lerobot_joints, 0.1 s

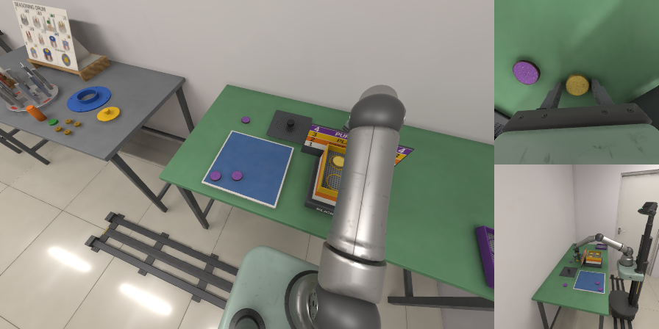R joints -8 58 -24 71 24 56 18, 685 -53 16, 0 0 -100, -60 -80 0, 58. Torso joints 507. Base. Camera -1 175 686, 53 20 -83, 36 -93 0
{"j1.pos": -8.4, "j2.pos": 57.8, "j3.pos": -23.8, "j4.pos": 70.7, "j5.pos": 24.4, "j6.pos": 56.3, "j7.pos": 18.2, "grip.pos": 53, "t1.pos": 506.6, "forward.pos": 0.0, "left.pos": 0.0, "turn_left.pos": 0.0}

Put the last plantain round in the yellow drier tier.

{"j1.pos": -8.4, "j2.pos": 57.8, "j3.pos": -23.9, "j4.pos": 70.7, "j5.pos": 24.5, "j6.pos": 56.3, "j7.pos": 18.7, "grip.pos": 37, "t1.pos": 506.6, "forward.pos": 0.0, "left.pos": -0.1, "turn_left.pos": 0.0}
